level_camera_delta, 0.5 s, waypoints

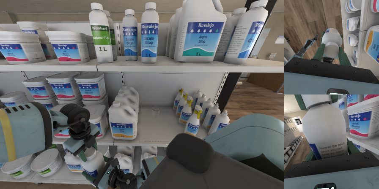R -246 525 257, -93 0 38, 38 1 93, 74. L -230 420 252, -1 100 -1, 43 2 90, 43. Camera 627, 0 46 89, 100 0 0

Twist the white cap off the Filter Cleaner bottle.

R500499500500500500488 L502499501502373501488
